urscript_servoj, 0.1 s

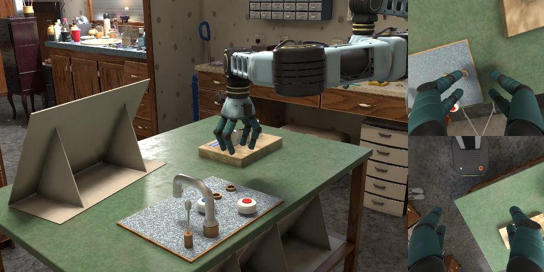R joints 101 7 -82 101 103 -97 5, 343 61 1085, 0 0 -100, 0 100 0, 112, tips 19 -66 131, 19 66 131, -19 66 131, -19 -66 131. L joints 85 103 -91 117 -92 84 -68, 341 470 957, 1 1 -100, 14 -99 -1, 46, tips 19 31 131, 19 -31 131, -19 -31 131, -19 32 131. Torso joints 716. Base. Camera -618 1008 1356, 86 -40 -32, -43 -90 -3
servoj([1.7652, 0.1294, -1.4286, 1.7587, 1.7946, -1.6953, 0.0864]) # right
rq_move(0) # right
set_thumb([0.019, -0.066, 0.131]) # right
set_index([0.019, 0.066, 0.131]) # right
set_middle([-0.019, 0.066, 0.131]) # right
set_ring([-0.019, -0.066, 0.131]) # right
servoj([1.4884, 1.8057, -1.5813, 2.0403, -1.6079, 1.4670, -1.1953]) # left
rq_move(149) # left
set_thumb([0.019, 0.031, 0.131]) # left
set_index([0.019, -0.031, 0.131]) # left
set_middle([-0.019, -0.031, 0.131]) # left
set_ring([-0.019, 0.032, 0.131]) # left
set_torso([0.716])
set_base([0.000, 0.000, 0.0000])

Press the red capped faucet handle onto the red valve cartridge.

servoj([1.7646, 0.1296, -1.4302, 1.7592, 1.7924, -1.6942, 0.0864]) # right
servoj([1.4925, 2.0724, -1.6638, 2.1406, -1.6304, 1.4180, -1.3535]) # left
set_middle([-0.019, -0.032, 0.131]) # left
set_torso([0.717])
set_base([0.000, 0.000, 0.0002])
